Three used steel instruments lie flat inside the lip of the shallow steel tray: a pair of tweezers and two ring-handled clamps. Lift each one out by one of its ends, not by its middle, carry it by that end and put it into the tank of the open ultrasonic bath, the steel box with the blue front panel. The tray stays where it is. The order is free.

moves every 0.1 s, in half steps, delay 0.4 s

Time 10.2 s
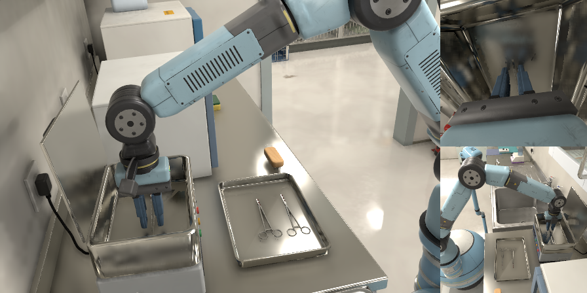C529 R452625401500600500401500487021e554526417

R562438559
R573470569
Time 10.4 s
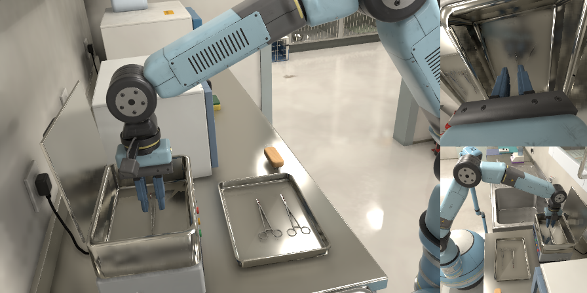C529 R453617403500600500401500487021e557523419

R577500574500498500500
R577524572
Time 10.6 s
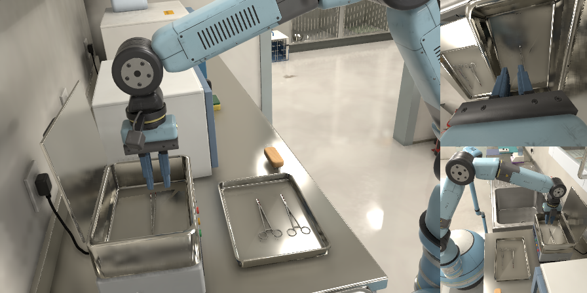C529 R457606406500600500401500487021e563519421

R573540567
R568556565502498498500
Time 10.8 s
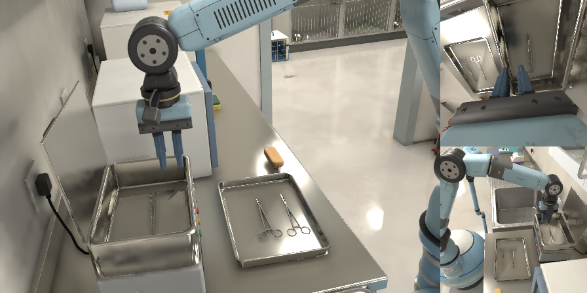C529 R465599414500600500401500487021e571515424

R564566561
R558574554500498500500
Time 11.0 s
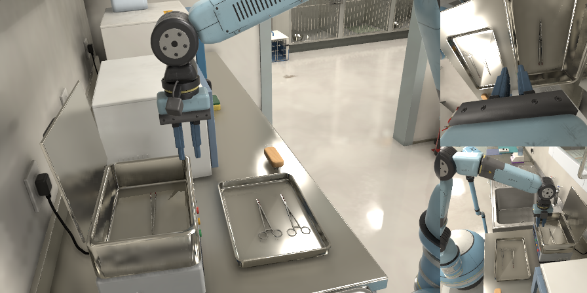C529 R473600422500600499401499487021e578511427

R554580552500498500500e510498505
R551584550
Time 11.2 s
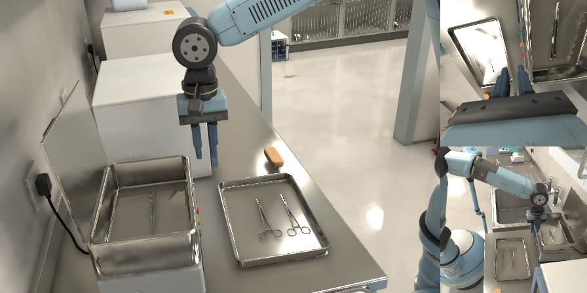C529 R479604428500600499401499486021e585509429

R549586544500498500500
R547584543
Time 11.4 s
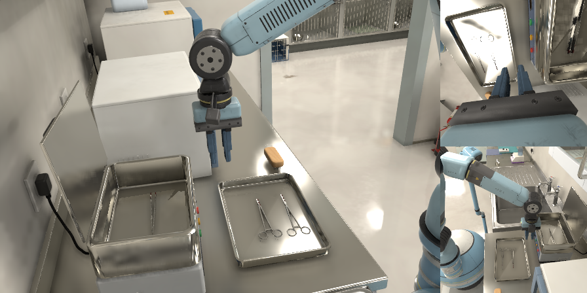C529 R487613436500600500401500485021e588508431

R541580539
R536568533
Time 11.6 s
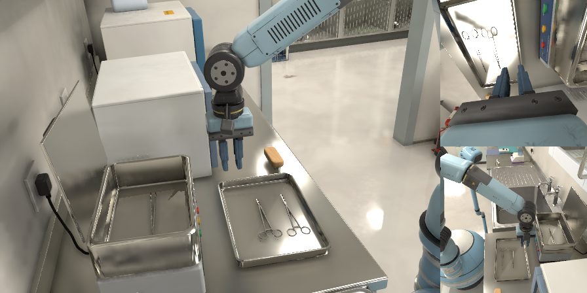C529 R492620440500600500401500485021e589507432

R528554526
R519534517
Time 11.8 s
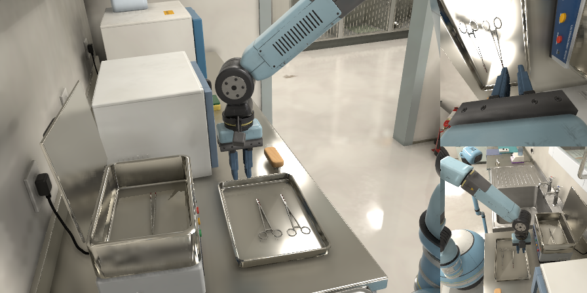C529 R498631446500600500401500484021e588508432

R511520511
hold
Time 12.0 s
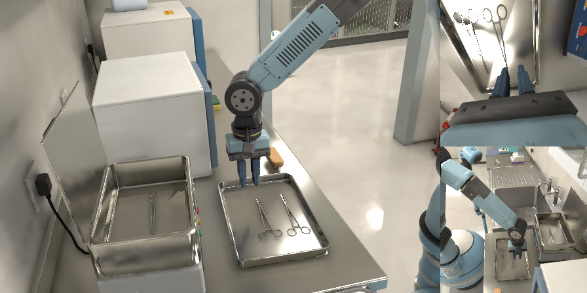C529 R502640450500600500401500484021e586508434

hold
hold
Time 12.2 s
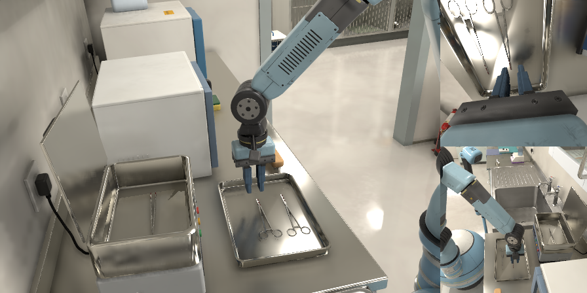C529 R505645453500600500401500484021e584509435

R500498500
R500500500
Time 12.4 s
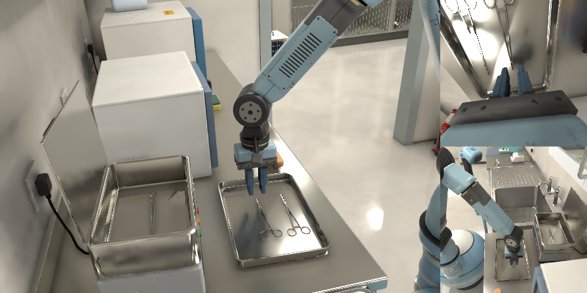C529 R506647453500600500401500484021e583510436

R502508498500502500500
R504518498500506500500
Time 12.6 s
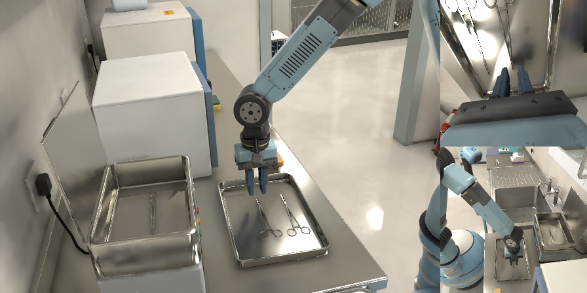C529 R506647454500600500401500484021e583510436

R504528498500508500500
R504532498500506500500
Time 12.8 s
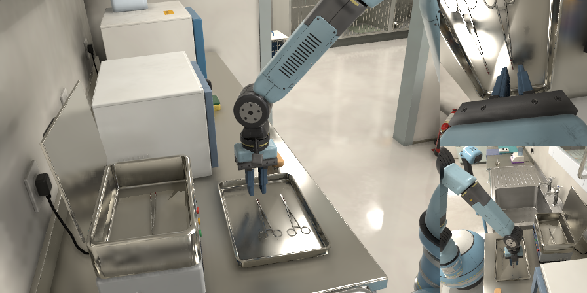C529 R506647454500600500401500484021e583510436

R502526498
R500516500
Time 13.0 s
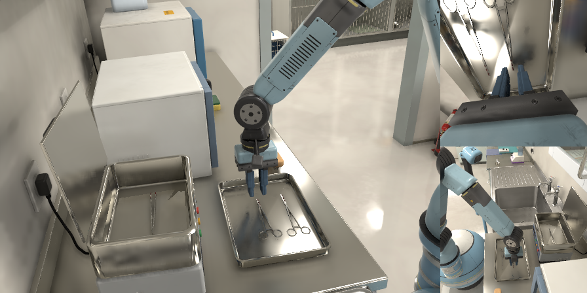C529 R506648454500600500401500484021e582510436

R500506500
hold
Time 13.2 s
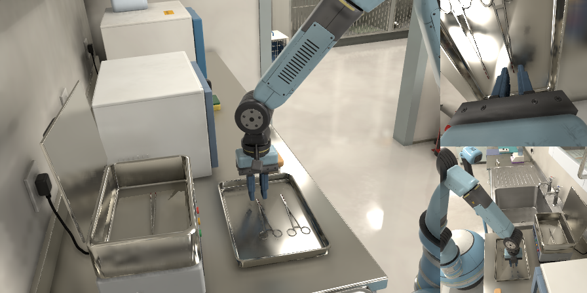C529 R507652454500600500401500488021e580511436

hold
R500498500500500500480
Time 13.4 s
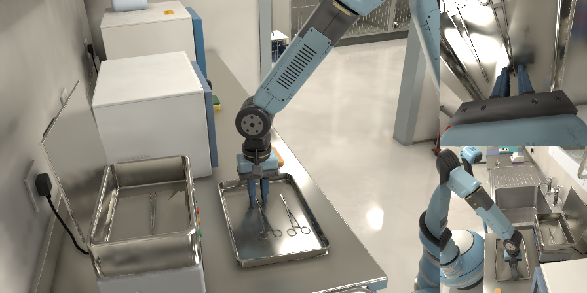C529 R507654453500600500401500488021e578512436

hold
hold
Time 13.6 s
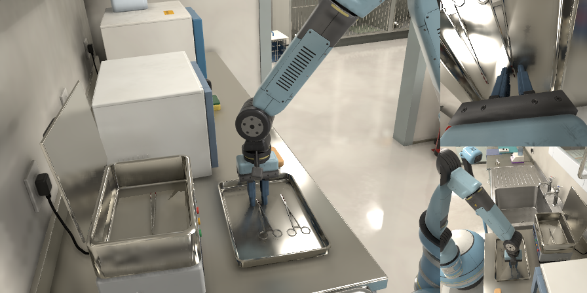C529 R507655454500600500401500488021e577512436

hold
hold
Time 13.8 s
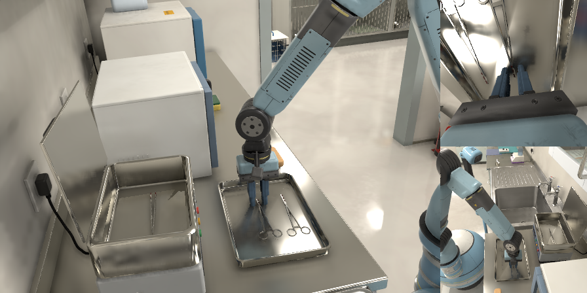C529 R507655454500600500401500488021e577512436

hold
R500496498
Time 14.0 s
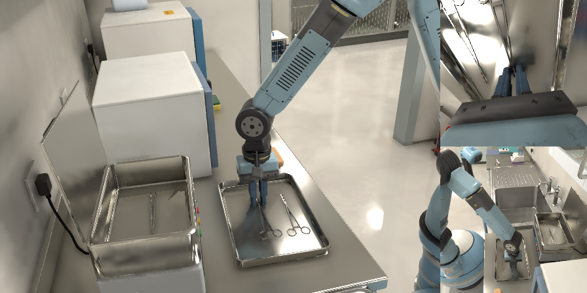C529 R507656454500600500401500488010e577512436

R500484498
R500468500
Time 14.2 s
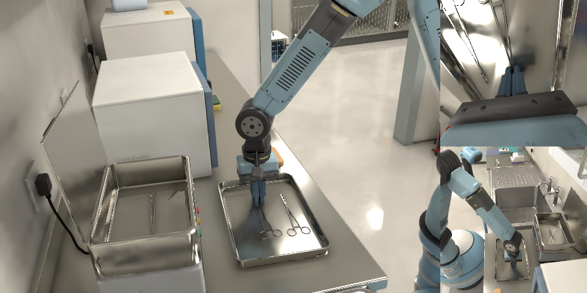C529 R507656454500600500401500488005e577512436

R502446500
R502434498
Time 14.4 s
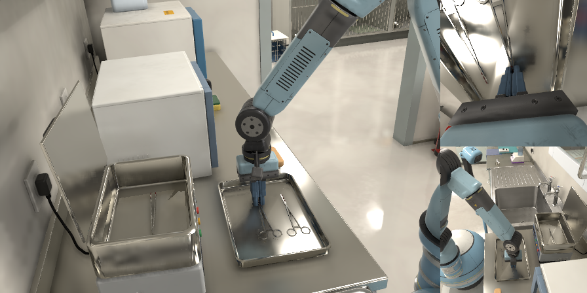C529 R507656454500600500401500488005e577512436

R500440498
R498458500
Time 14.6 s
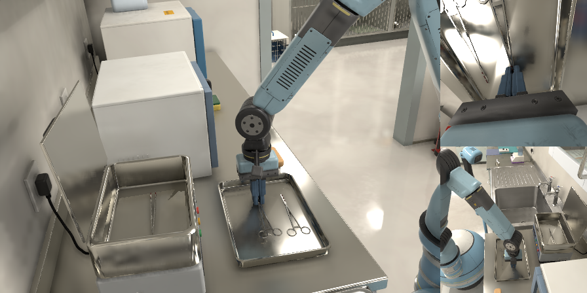C529 R507654453500600500401500488005e578512436

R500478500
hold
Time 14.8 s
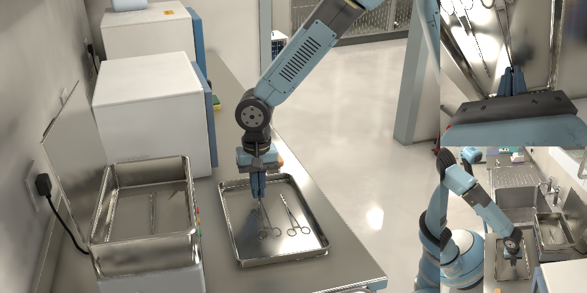C529 R507648454500600500401500488007e582510436

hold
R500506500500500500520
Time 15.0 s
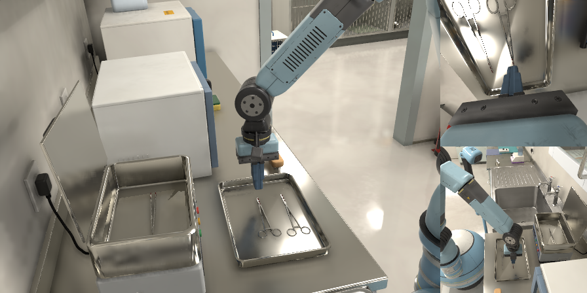C529 R507642453500600500401500488000e586508435

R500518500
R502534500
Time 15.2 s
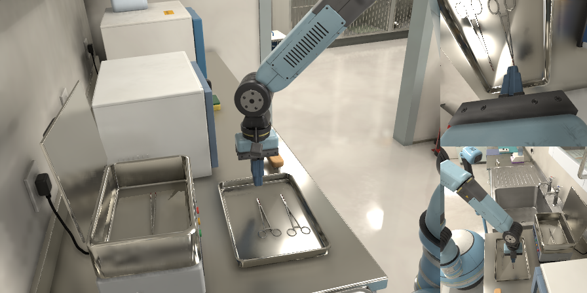C529 R507640453500600500401500488000e588508435

R502546500500502500500
R502546500
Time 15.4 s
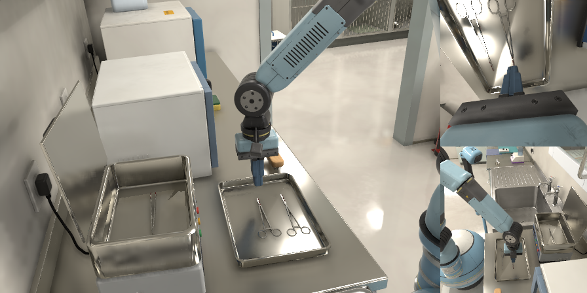C529 R507641453500600500401500488000e588508435

R500542500
R500534500
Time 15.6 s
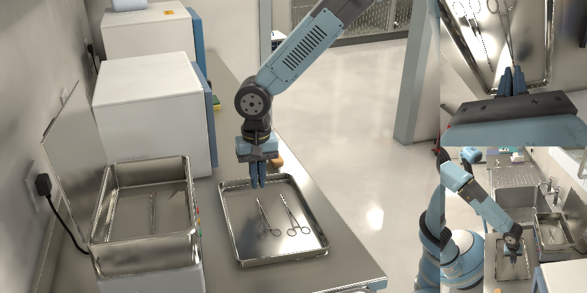C529 R507643454500600500401500488012e587508435

R500526500
R500514498
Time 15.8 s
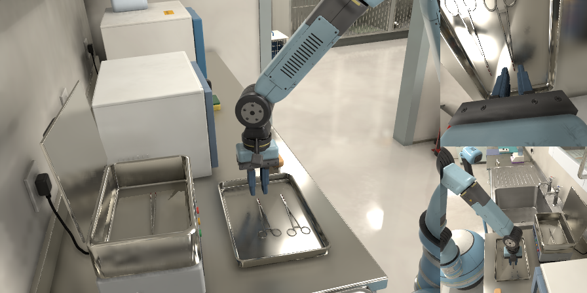C529 R507647454500600500401500489020e583509436

R500508498
hold
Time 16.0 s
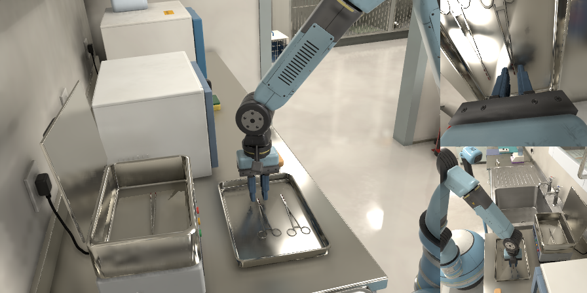C529 R507653454500600500401500489020e580511436

hold
R500500498
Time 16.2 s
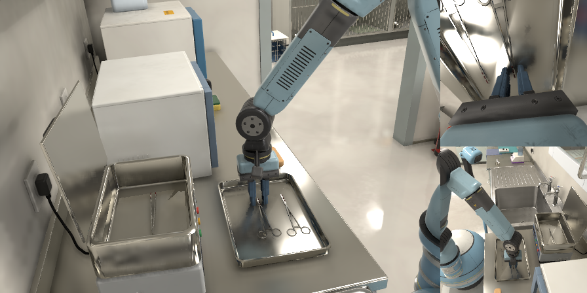C529 R507656454500600500401500489020e577512437

R500496498500500500500
hold
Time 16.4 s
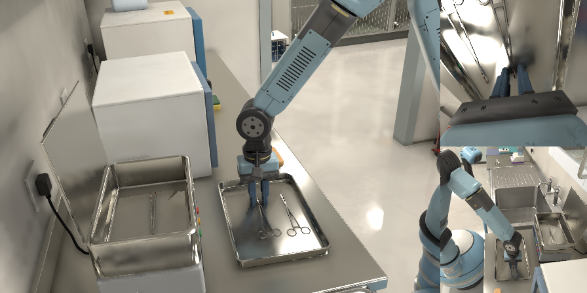C529 R507656454500600500401500489020e577512437

hold
R500496500
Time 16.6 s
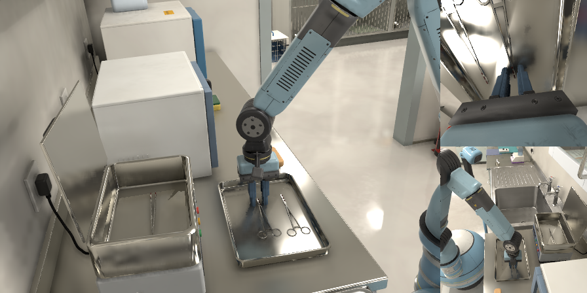C529 R507656454500600500401500489020e577512437

hold
R500496500500500500480
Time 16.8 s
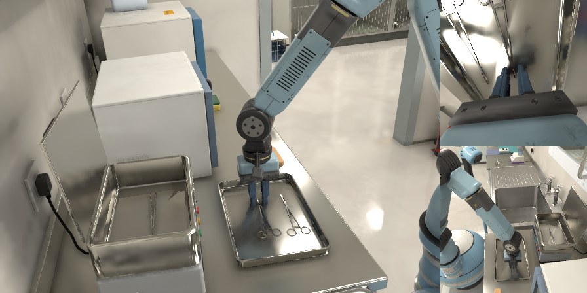C529 R507656454500600500401500489020e577512437

hold
hold
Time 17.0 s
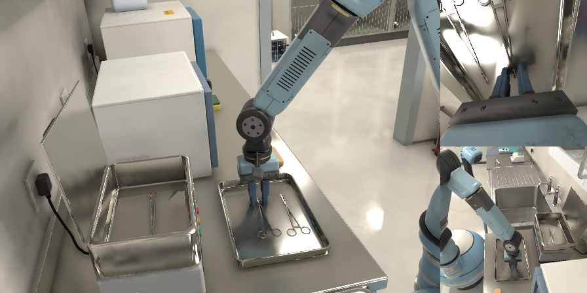C529 R507656454500600500401500489020e577512437

hold
hold
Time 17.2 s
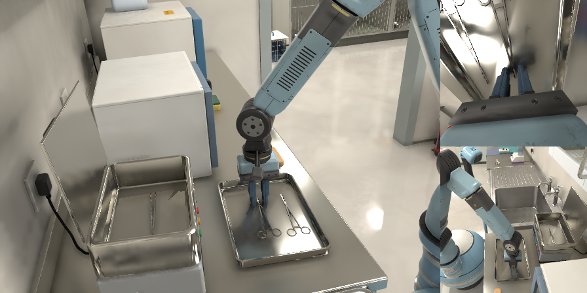C529 R507656454500600500401500489020e577512437

hold
R500496500
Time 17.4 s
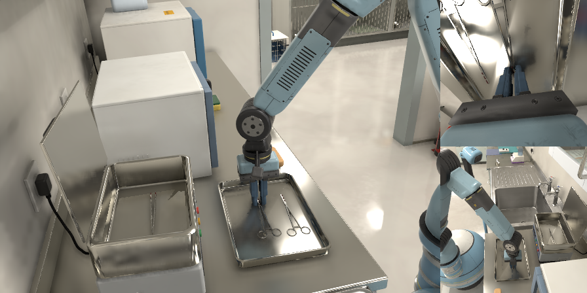C529 R507655454500600500401500489007e577512437

R500486500
R500470498
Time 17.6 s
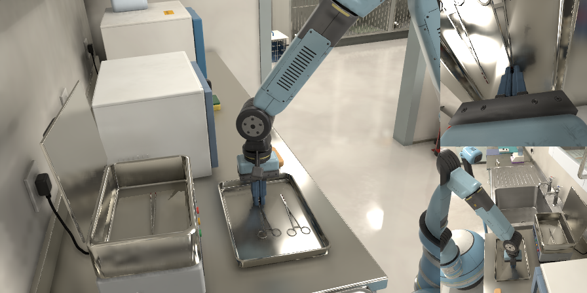C529 R507655454500600500401500489005e577512437

R500446498
R500432500
R502440500
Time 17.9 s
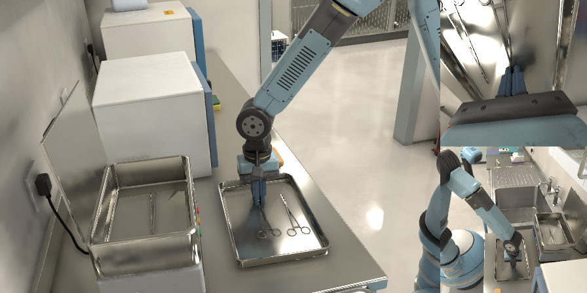C529 R507655454500600500401500489005e577512437

R500458500
R500478500
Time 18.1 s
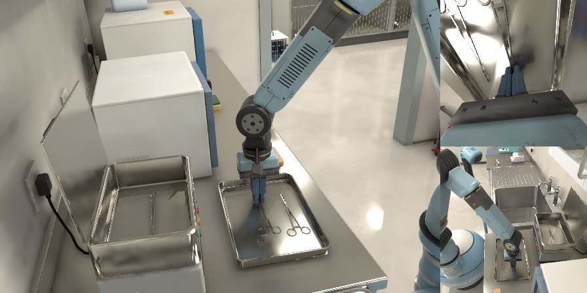C529 R507654454500600500401500489005e579511436

hold
hold
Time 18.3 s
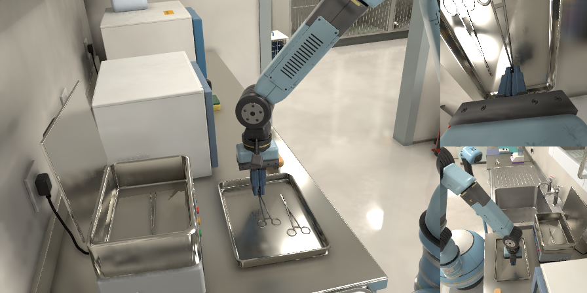C529 R507646454500600500401500489005e585509436

R498484496
R492466493
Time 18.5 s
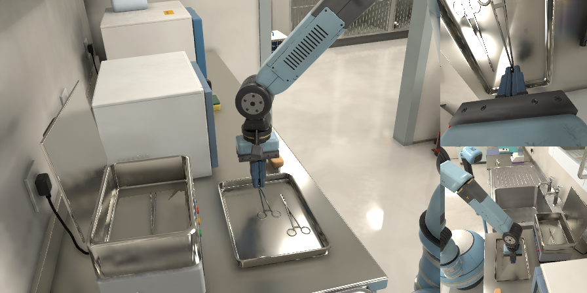C529 R507641454500600500401500489005e588508435

R483440491
R473418488
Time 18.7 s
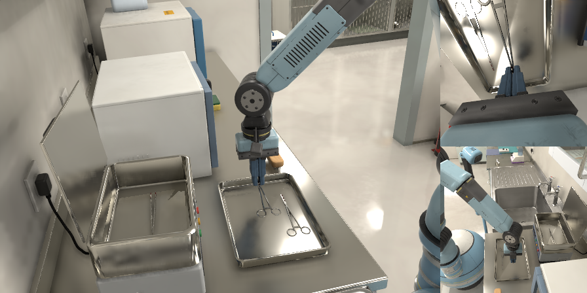C529 R507640454500600500401500489005e588508435

R465406480
R456404475500498500500
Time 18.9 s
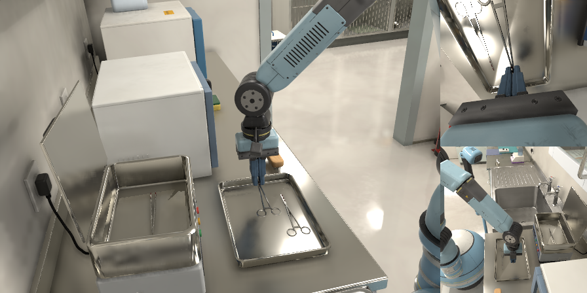C529 R507640454500600500401500489005e589508435

R442410470
R432418465
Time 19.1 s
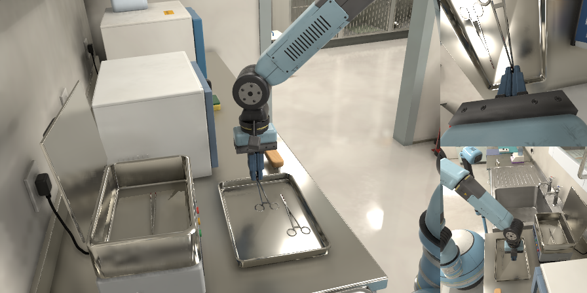C529 R505634453500600500401500489005e591507435

R423434458
R415446456
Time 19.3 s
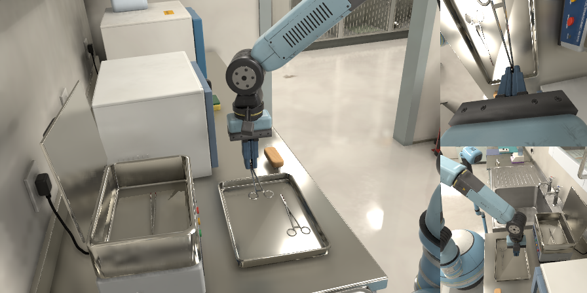C529 R502624451500600500401500489005e594506434

R407460453e431522483
R403472451500498500500
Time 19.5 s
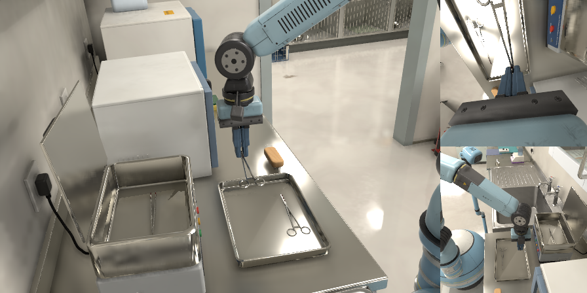C529 R496614448500600500401500489005e594506434

R401488447
R403500449
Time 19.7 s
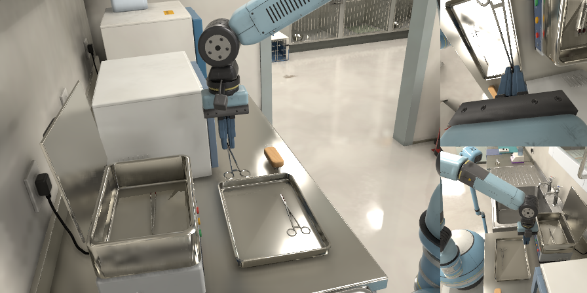C529 R488607444500600500401500489005e591507433

R405516449
R409532453
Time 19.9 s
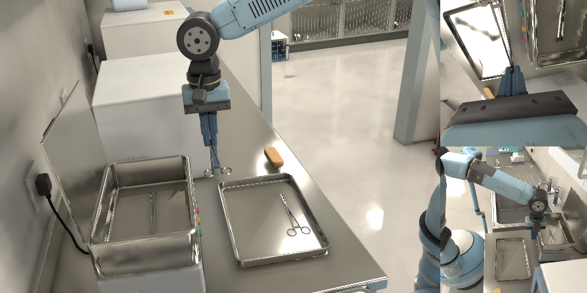C529 R478603439500600500401500489005e583509431

R419554458
R432570465
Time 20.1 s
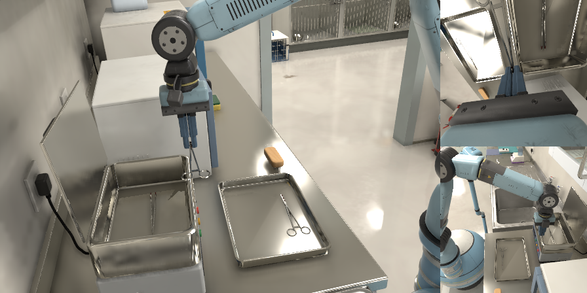C529 R468601434501600500401501488005e575513430

R452574475
R467570482
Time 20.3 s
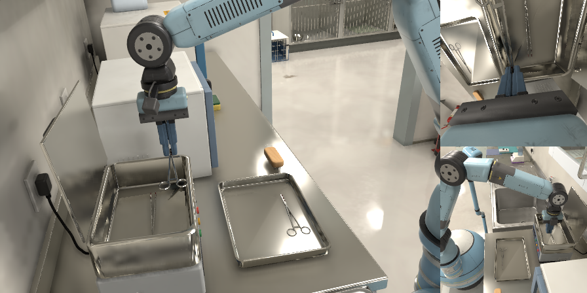C529 R458603428501600500401501488005e565518428

R481558489
R486548493
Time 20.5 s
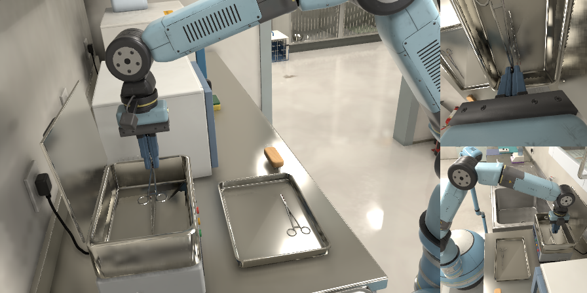C529 R449608424501600500401501488005e556523426

R492530495
R496520496
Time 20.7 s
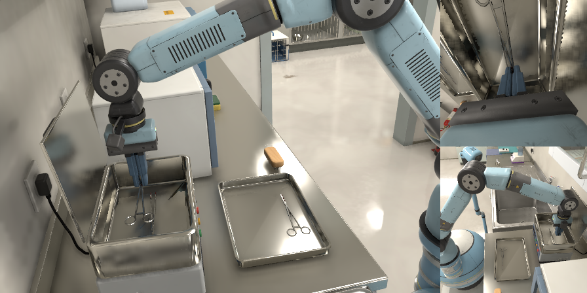C529 R443616421501600500401501488005e550528425

R498506498
hold
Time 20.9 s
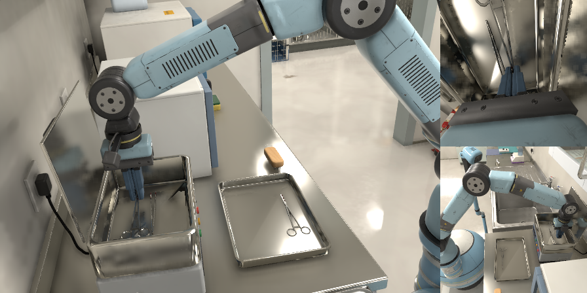C529 R441623420501600500401501488005e546531424

hold
hold
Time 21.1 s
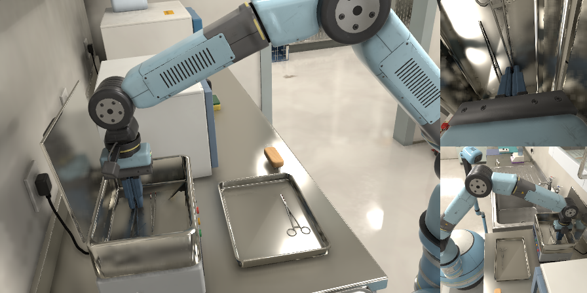C529 R440627419500600500401500488005e545532424

R500498500500500500515
hold
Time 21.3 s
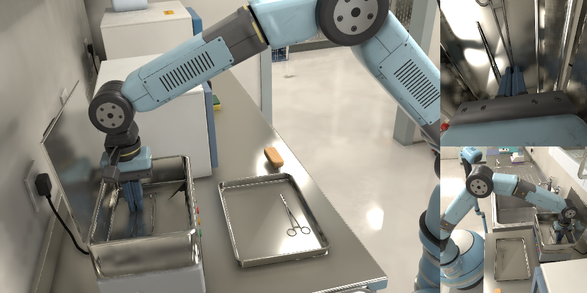C529 R440628419500600500401500488005e544533424

hold
hold
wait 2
